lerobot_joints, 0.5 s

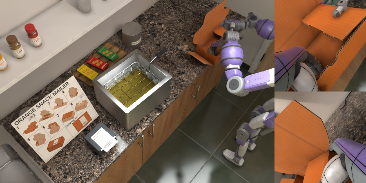R joints 26 16 -7 73 96 -54 13, 517 -82 989, -2 100 -5, 98 1 -19, 96, tips 20 -5 124, 22 107 123, 4 107 125, -13 104 122. L joints 44 22 -46 100 31 -88 27, 437 53 934, -23 8 -97, -90 35 25, 52, tips 16 -13 124, 21 -79 125, 4 -80 125, -13 -77 121. Torso joints 536. Base. Camera 24 1225 2234, 38 -40 -83, -73 -68 -1
{"right_j1.pos": 26.3, "right_j2.pos": 16.4, "right_j3.pos": -6.8, "right_j4.pos": 73.1, "right_j5.pos": 96.4, "right_j6.pos": -53.6, "right_j7.pos": 13.5, "right_grip.pos": 100, "right_thumb_x.pos": 20.3, "right_thumb_y.pos": -5.1, "right_thumb_z.pos": 123.6, "right_index_x.pos": 21.7, "right_index_y.pos": 107.3, "right_index_z.pos": 123.2, "right_middle_x.pos": 3.9, "right_middle_y.pos": 106.6, "right_middle_z.pos": 125.1, "right_ring_x.pos": -12.7, "right_ring_y.pos": 104.1, "right_ring_z.pos": 122.3, "left_j1.pos": 43.7, "left_j2.pos": 21.7, "left_j3.pos": -45.7, "left_j4.pos": 100.1, "left_j5.pos": 31.1, "left_j6.pos": -88.0, "left_j7.pos": 26.9, "left_grip.pos": 54, "left_thumb_x.pos": 15.6, "left_thumb_y.pos": -12.8, "left_thumb_z.pos": 124.0, "left_index_x.pos": 20.9, "left_index_y.pos": -79.0, "left_index_z.pos": 124.6, "left_middle_x.pos": 4.5, "left_middle_y.pos": -80.4, "left_middle_z.pos": 124.6, "left_ring_x.pos": -12.6, "left_ring_y.pos": -76.8, "left_ring_z.pos": 121.3, "t1.pos": 535.6, "forward.pos": 0.0, "left.pos": 0.0, "turn_left.pos": 0.0}

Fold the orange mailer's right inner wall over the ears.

{"right_j1.pos": 25.6, "right_j2.pos": 14.7, "right_j3.pos": -5.3, "right_j4.pos": 71.4, "right_j5.pos": 98.5, "right_j6.pos": -54.1, "right_j7.pos": 6.8, "right_grip.pos": 98, "right_thumb_x.pos": 8.9, "right_thumb_y.pos": -5.9, "right_thumb_z.pos": 122.9, "right_index_x.pos": 20.6, "right_index_y.pos": 99.3, "right_index_z.pos": 124.9, "right_middle_x.pos": 4.0, "right_middle_y.pos": 106.5, "right_middle_z.pos": 125.2, "right_ring_x.pos": -12.8, "right_ring_y.pos": 105.9, "right_ring_z.pos": 122.3, "left_j1.pos": 44.0, "left_j2.pos": 21.3, "left_j3.pos": -46.1, "left_j4.pos": 98.7, "left_j5.pos": 31.6, "left_j6.pos": -88.8, "left_j7.pos": 26.4, "left_grip.pos": 53, "left_thumb_x.pos": 15.4, "left_thumb_y.pos": -14.9, "left_thumb_z.pos": 124.1, "left_index_x.pos": 21.4, "left_index_y.pos": -80.4, "left_index_z.pos": 125.2, "left_middle_x.pos": 4.2, "left_middle_y.pos": -81.8, "left_middle_z.pos": 125.1, "left_ring_x.pos": -12.7, "left_ring_y.pos": -76.6, "left_ring_z.pos": 121.3, "t1.pos": 534.3, "forward.pos": 0.1, "left.pos": 0.0, "turn_left.pos": 0.0}
